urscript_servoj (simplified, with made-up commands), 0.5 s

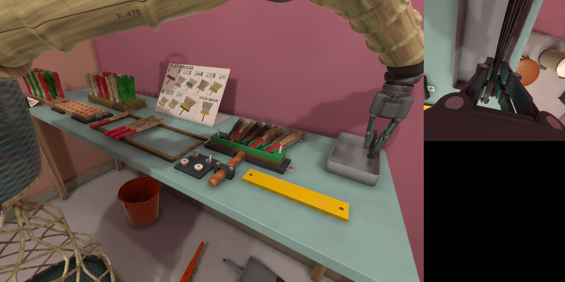R joints 114 38 18 46 -34 -70 -22, 904 -676 94, 0 0 -100, 11 -99 0, 16. Torso joints 619. Base. Camera 175 -690 355, 65 62 -45, 70 -72 2
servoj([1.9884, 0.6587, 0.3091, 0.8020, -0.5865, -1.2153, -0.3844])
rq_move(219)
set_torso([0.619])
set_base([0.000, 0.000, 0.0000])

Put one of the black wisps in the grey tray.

servoj([1.9135, 0.6709, 0.3434, 0.8055, -0.6025, -1.1525, -0.3776])
rq_move(226)
set_base([0.000, 0.000, 0.0004])
